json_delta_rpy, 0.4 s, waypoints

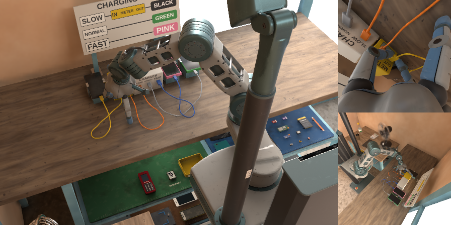R 574 294 53, 42 -1 -91, -1 100 -2, 15, tips 0 -18 157, 117 0 144, 0 16 156, -117 0 144. Base. Camera -489 534 1123, 62 -26 -74, -38 -92 0

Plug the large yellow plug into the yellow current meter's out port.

{"arm": {"position": {"x": 0.2, "y": -0.2, "z": 0.0}, "grip": 0.05, "thumb": {"thumb_x": 0.0, "thumb_y": 4.0, "thumb_z": 0.4}, "index": {"index_x": 7.1, "index_y": 0.0, "index_z": -5.7}, "middle": {"middle_x": 0.0, "middle_y": -1.9, "middle_z": 1.3}, "ring": {"ring_x": -7.5, "ring_y": 0.0, "ring_z": -6.3}}}
